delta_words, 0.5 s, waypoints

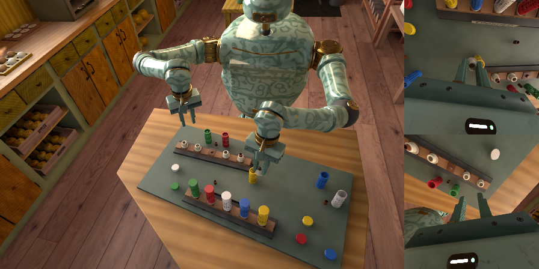R -120 631 649, 0 100 0, -95 0 -32, 27. L 117 693 462, -10 98 -15, -81 1 58, 20. Base. Camera 808, -8 74 67, 99 11 0

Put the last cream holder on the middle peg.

R left 54 up 3 away 55 cw 27 L left 125 down 14 away 111 cw 27 close 5 B500500500
